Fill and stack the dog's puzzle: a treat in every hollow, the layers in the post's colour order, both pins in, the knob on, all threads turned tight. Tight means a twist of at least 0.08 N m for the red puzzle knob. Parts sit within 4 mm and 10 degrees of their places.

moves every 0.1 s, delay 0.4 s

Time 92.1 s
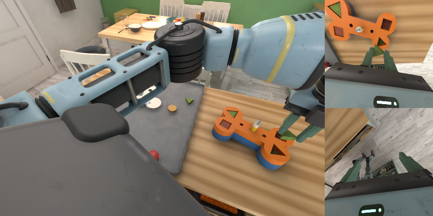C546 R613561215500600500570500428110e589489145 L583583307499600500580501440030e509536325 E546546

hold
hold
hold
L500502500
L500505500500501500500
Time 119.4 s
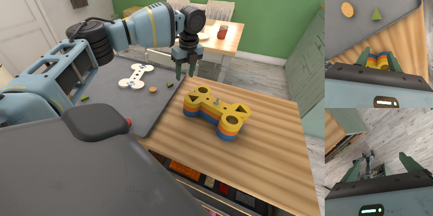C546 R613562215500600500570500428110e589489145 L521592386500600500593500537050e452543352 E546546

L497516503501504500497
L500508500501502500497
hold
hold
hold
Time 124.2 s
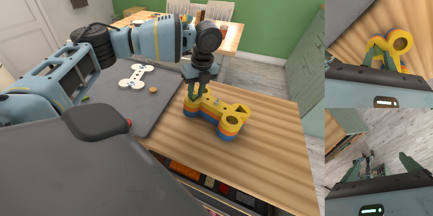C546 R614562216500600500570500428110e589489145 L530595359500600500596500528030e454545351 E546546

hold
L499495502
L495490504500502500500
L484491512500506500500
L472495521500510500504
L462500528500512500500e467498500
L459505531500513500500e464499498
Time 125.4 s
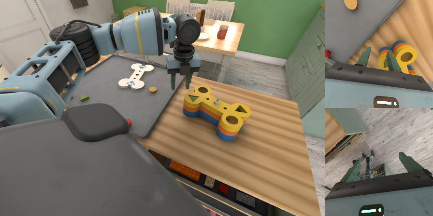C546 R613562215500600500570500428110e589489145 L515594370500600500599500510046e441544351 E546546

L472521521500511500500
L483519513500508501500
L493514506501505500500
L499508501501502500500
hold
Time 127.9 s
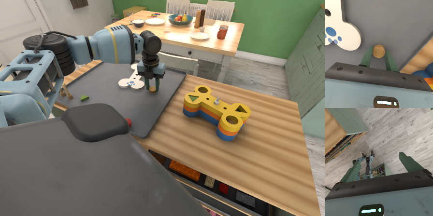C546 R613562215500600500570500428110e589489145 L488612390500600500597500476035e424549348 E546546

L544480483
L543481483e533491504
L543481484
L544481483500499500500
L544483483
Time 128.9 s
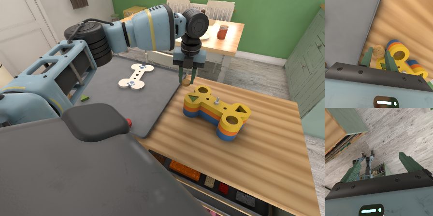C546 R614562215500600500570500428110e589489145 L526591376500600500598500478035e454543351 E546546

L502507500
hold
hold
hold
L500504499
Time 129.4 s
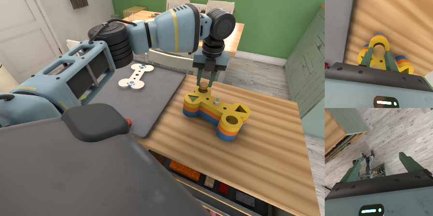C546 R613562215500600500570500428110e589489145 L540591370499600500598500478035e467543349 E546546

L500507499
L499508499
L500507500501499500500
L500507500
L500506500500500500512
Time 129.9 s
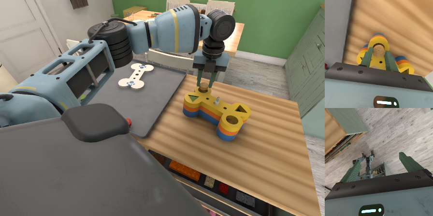C546 R613561215500600500570500428110e589489145 L541592370500600500597500478035e467542349 E546546

hold
L500501501
hold
hold
hold
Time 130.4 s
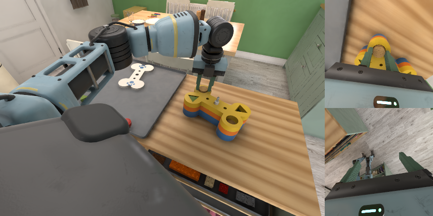C546 R613561215500600500570500428110e589489145 L540596370500600500598500478035e466544350 E546546

L499494499
L496488499
L485484496500502500500
L472486493500503500500
L460492490500503500500
L453500488500504500500e451499503
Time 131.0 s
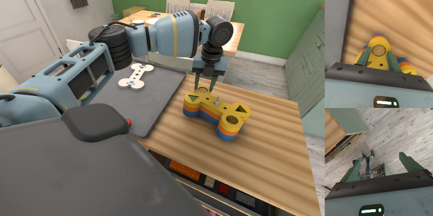C546 R613561215500600500570500428110e589489145 L540594370500600500598500478047e466544350 E546546

L450506487499504500500e449500500
L450507487499504500503
L450509487499504501500
L451509487500504501500
L450508487500504500500
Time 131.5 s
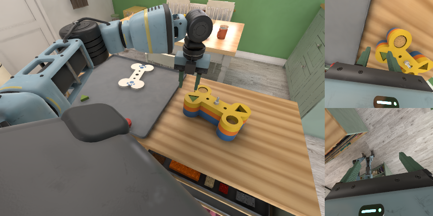C546 R613561215500600500570500428110e589489145 L521590365500600501596500472047e449543352 E546546

L450508487499504500500
L451508487499504500500
L451508487500503501500
L451508488500503501500
L451508488499504500503
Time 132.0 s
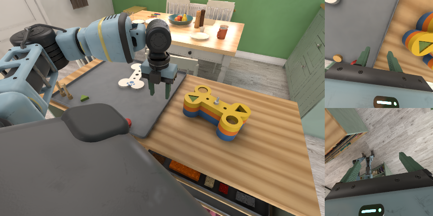C546 R613562215500600500570500428110e589489145 L494595358500600501594500465050e421545347 E546546

L451508487499504500500
L451509487500504500500
L456511489500504500500e465499462
L463512491500503500500e473501466
L476512494
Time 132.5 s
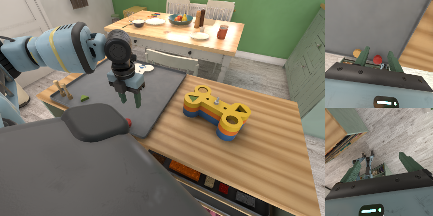C546 R613562215500600500570500428110e589489145 L468599351500600500591500459053e396545333 E546546

L487511496500501501500
L495506499
hold
hold
hold
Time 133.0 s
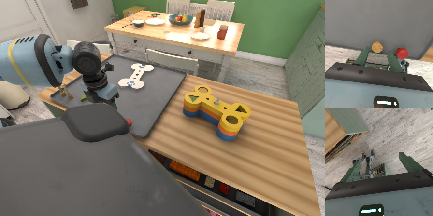C546 R613561215500600500570500428110e589489145 L449605345500600500589500454053e379544314 E546546

L500506501
L500513502499500500500
L500515501
L500513500
L500508500
hold
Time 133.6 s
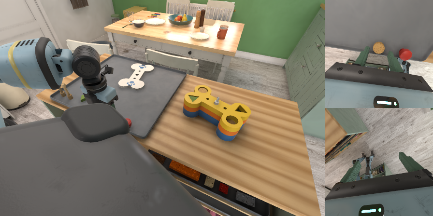C546 R613561215500600500570500428110e589489145 L448608346500600500589500454053e378543313 E546546

hold
L500499500500500500480
hold
L500500500
hold
L500499500
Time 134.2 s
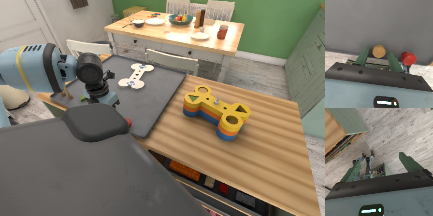C546 R613561215500600500570500428110e589489145 L448613346500600500589500454053e379543315 E546546

L501494500
L502487500
L509478498500501500500
L518470497
L531471496500501500500
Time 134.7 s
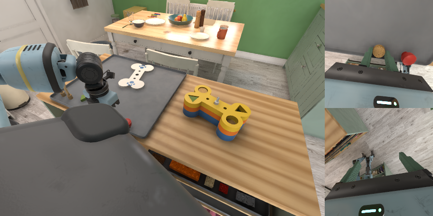C546 R613561215500600500570500428110e589489145 L448612346500600500589500454034e379543315 E546546

L542478494500502500500
L549484493
L550488493500502500500
L551490492
L551491493500502500500e550499534
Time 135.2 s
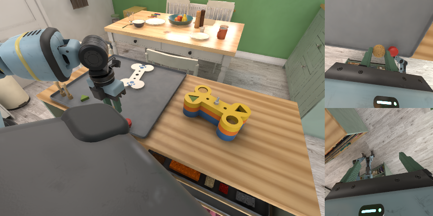C546 R613561215500600500570500428110e589489145 L458599344500600500588500452034e383543320 E546546

L551491493
L551490493500501500500
L551490492499502500500
L550491493
L551490493500502499500
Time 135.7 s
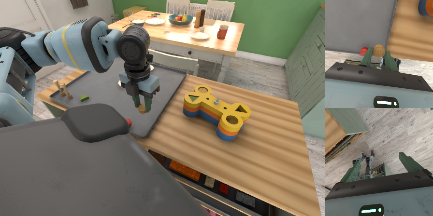C546 R613561215500600500570500428110e589489145 L485592341500600500586501449034e406544340 E546546

L551490492
L550490492500502500500e552492503
L551491493e553490499
L551491493501502499500
L550492493
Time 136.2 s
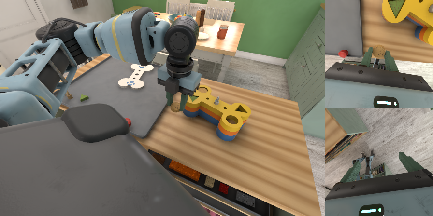C546 R613561215500600500570500428110e589489145 L513587337500600500584500446034e436542350 E546546

L550494493500502499500
L549499493
L541512494500501500500
L529523496501501500500
L516523498
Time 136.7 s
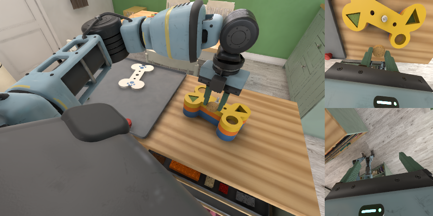C546 R614562215500600500570500428110e589489145 L541583333500600500583500444034e465539350 E546546

L505515500500501499500
L500508501
L500503501
hold
hold
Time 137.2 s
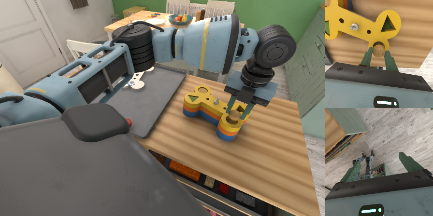C546 R613562215500600500570500428110e589489145 L558590331499600500582501442034e483542344 E546546

L499503500
L499506500501500500500
L499508500e501500500
L500508500
L500507500
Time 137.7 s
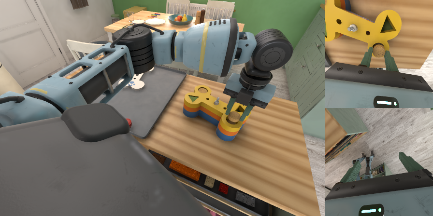C546 R614562216500600500570500428110e589489145 L558592331500600500581500442034e483543344 E546546

L500506500500500500512
L500504500
hold
hold
hold
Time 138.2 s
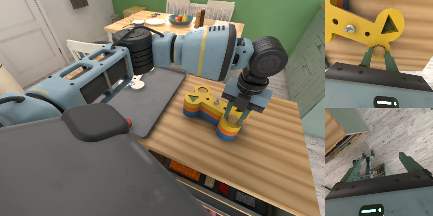C546 R614562215500600500570500428110e589489145 L558596331500600501581501442034e482544344 E546546

hold
L500493501
L499485501500499500500
L494474502500497500500
L486468504500495501500
L472471509500493500500
L458482513499492500500e460491513
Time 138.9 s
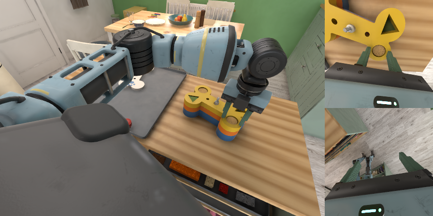C546 R614562215500600500570500428110e589489145 L558595331500600501581501442046e482544344 E546546

L451494516499492500500e452496513
L450504516500493500500e449503511
L449508516500493501500e447507508
L450508516500492501500e448507504
L450507516500492500500e447505500
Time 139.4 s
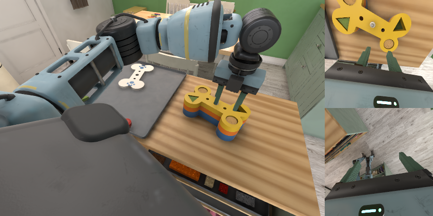C546 R613562216500600500570500428110e589489145 L546582335500600501587500451046e471538348 E546546

L450509516499492500500e448505496
L450509516499492501500e449506493
L450508516500493501500e449503489
L449509516500493501500
L450507517500492500500
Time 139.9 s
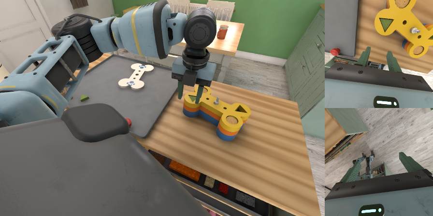C546 R613561215500600500570500428110e589489145 L518585343500600501593500464046e443540351 E546546

L450509516500492500500
L450508516500492500500
L450508516500493500500
L450508517500493500500
L450508517500492501500
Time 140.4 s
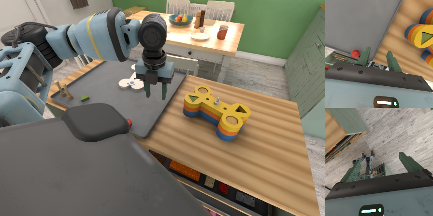C546 R614562216500600500570500428110e590489145 L491590352500600500597500478046e415544345 E546546

L450508516500492501500
L450508516500492500500e471501472
L449509516501492500500e476502473
L450508517501493500500e479503475
L450508517500493500500
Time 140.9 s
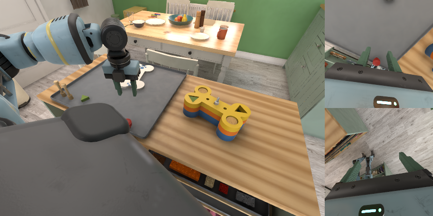C546 R614562216500600500570500428110e590489145 L463594361500600500600500492046e393544331 E546546

L450509517500492500500
L451510515500492501500
L454510514500493501500
L461512513501494500500e494502490
L474512509501496500500
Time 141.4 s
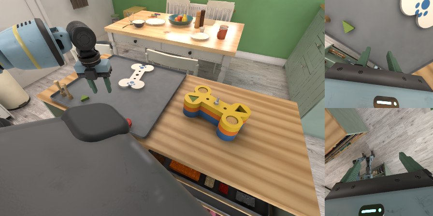C546 R614562216500600500570500428110e589489145 L436599369501600500600499506046e380545316 E546546

L487510504500497501500
L495506501
L499502501
hold
hold
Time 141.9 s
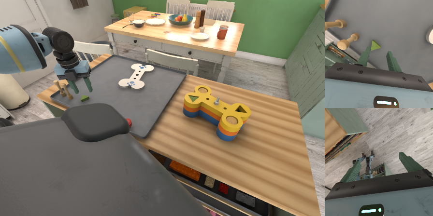C546 R614562215500600500570500428110e590489145 L414605376501600500598499518046e376544309 E546546

L500503499
L500506498501500499500
L500511497
L500514498500501500500
L500511499500501500500
L500508500
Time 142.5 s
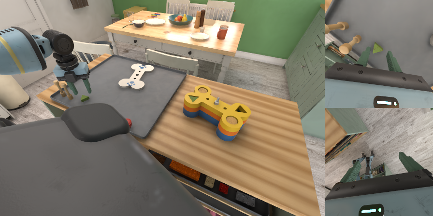C546 R614562215500600500570500428110e589489145 L413607376500600500598500519046e376544309 E546546

hold
hold
L500500500500500500482
hold
hold
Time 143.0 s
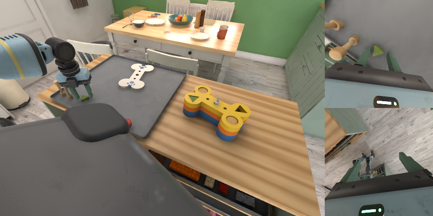C546 R614562215500600500570500428110e589489145 L412613375500600501598500519046e376544309 E546546

hold
L501499500
L502494500500500500497
L505488499500501500500
L518484496500503500500
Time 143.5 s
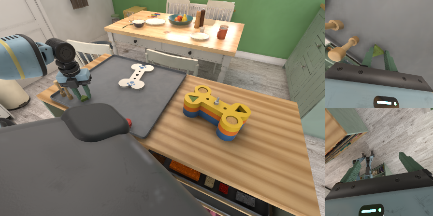C546 R614562215500600500570500428110e589489145 L412613375500600501598500519031e376544309 E546546

L532483492500506500500
L543484490500507500500e508503513
L549486489500508500500e513504520
L551488489499509500500e515501522
L552489489499509500500e518500525
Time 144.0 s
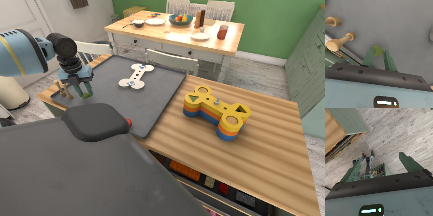C546 R614562216500600500570500428110e590489145 L418607374500600501599499516030e376544310 E546546

L551490488499508500500
L553487489500508499500
L551489488500508500500
L551490489500508500500
L552489489500509500500
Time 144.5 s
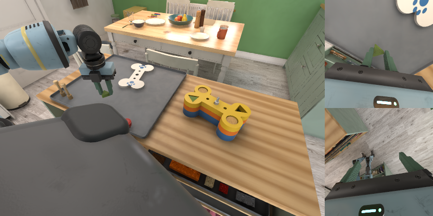C546 R613562215500600500570500428110e589489145 L445600368500600500600500500030e383544320 E546546

L551489489500509500500
L551489488500508500500
L551489488499508500500e541495523
L552489488499509500500
L552488489500508499500
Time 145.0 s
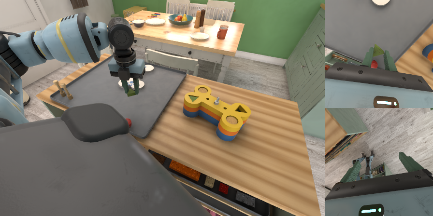C546 R613562215500600500570500428110e589489145 L473594363500600501599500484030e399544335 E546546

L551489489500508499500
L551489489500509500500
L551489489500509500500e549491508
L552489489500508500500
L551488489501508500500
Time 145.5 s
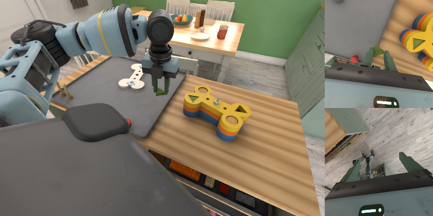C546 R613562215500600500570500428110e589489145 L501588356500600500595500469030e423543347 E546546

L551490488501508500500
L551489489500508499500
L550489489500508499500
L552488489500509499500e551491487
L552491489500509500500e552489482
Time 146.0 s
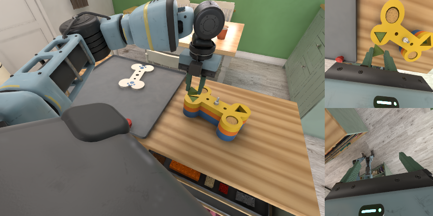C546 R614562216500600500570500428110e590489145 L529582351499600500589501454030e451539351 E546546

L550501489501508500500
L547511490501508499500
L533529493500508500500
L519535497500507500500
L508531499501505499500
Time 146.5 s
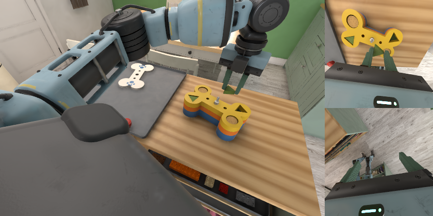C546 R613562215500600500570500428110e589489145 L554577345499600499581500442030e479535345 E546546

L502519500501503499500
L500509500
hold
hold
hold
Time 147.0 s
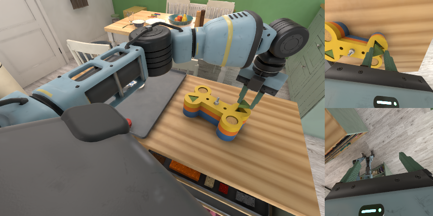C546 R614562215500600500570500428110e589489145 L570590342500600501573501431030e494541338 E546546

L500503501
L500506501499500500500
L500508501
L500508500
L499508500
L499506500500500500512
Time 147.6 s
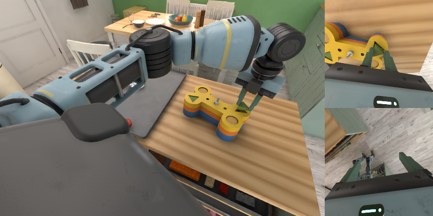C546 R614562216500600500570500428110e589489145 L570592342500600501572501431030e494543338 E546546

L500503500
hold
hold
hold
hold
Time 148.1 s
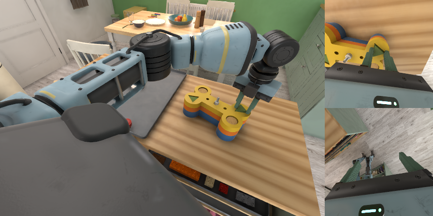C546 R614562216500600500570500428110e589489145 L570596342500600500572500431032e493545339 E546546

L500494500
L499486501500499500503e499489501
L494473504500498500500
L487465510500496500503
L475470520500495500500
L463485528500494500500
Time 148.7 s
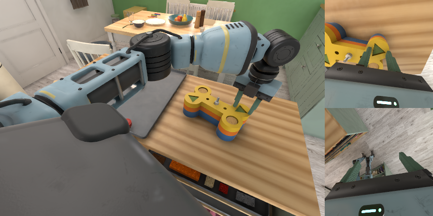C546 R614562215500600500570500428110e589489145 L570594342500600500572500431042e494545338 E546546

L457496533500494500500
L457504533500495500505e460501516
L457509533500495501500e459502513
L457508533500494500500e460504511
L457509533500494500500e460506508
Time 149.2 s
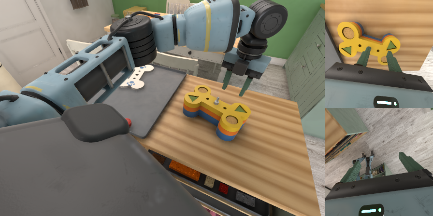C546 R613561215500600500570500428110e589489145 L557581352500600500578500437047e483538344 E546546

L457509533500494500505e463505506
L457509532500495500500e465504504
L457510532500495501503
L457507534500494500500
L457508534500494500500
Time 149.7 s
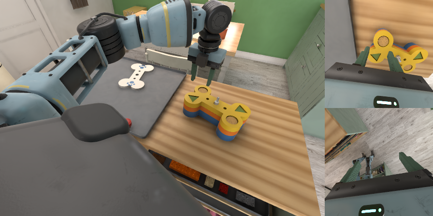C546 R614562216500600500570500428110e589489145 L533586370500600500584500446057e462540351 E546546

L457509533500494500500
L458509532500495500505
L457508533501495500500e479500498
L457508533501494501503
L457508533500494500500
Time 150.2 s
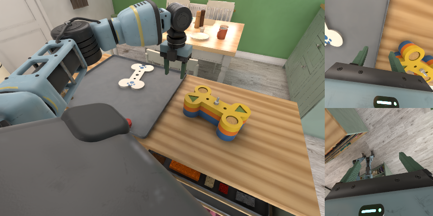C546 R614562215500600500570500428110e589489145 L510591388500600500589500455060e444543351 E546546

L457509533500494500500
L456510533501494500500
L459511532501495500504
L463516529500495500500
L470521523500495501500
